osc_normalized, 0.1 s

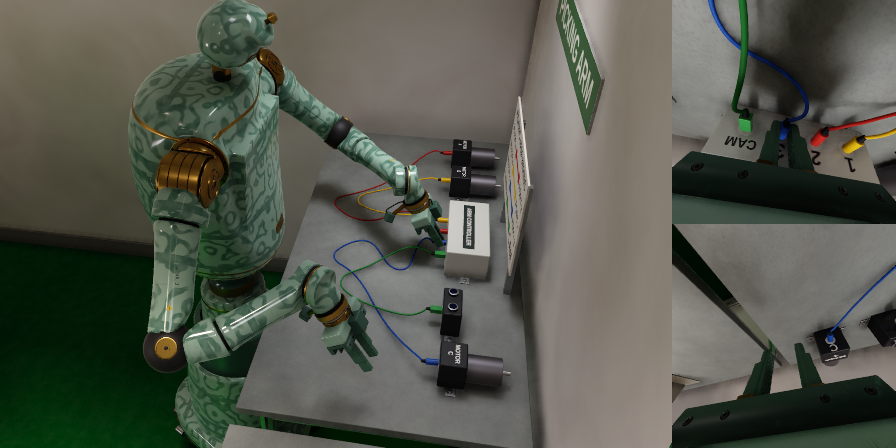R 418 -333 928, 54 -8 -84, 13 99 -1, 30. L 537 170 848, 49 0 -87, -2 100 -1, 12. Base. Camera 521 -1164 1932, -15 77 -62, 98 19 -1

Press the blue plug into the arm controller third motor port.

[0.000, 0.000, 0.000, 0.000, 0.000, 0.000, 0.45, 0.000, 0.000, 0.000, 0.000, 0.000, 0.000, 1.00, 0.000, 0.000, 0.000]
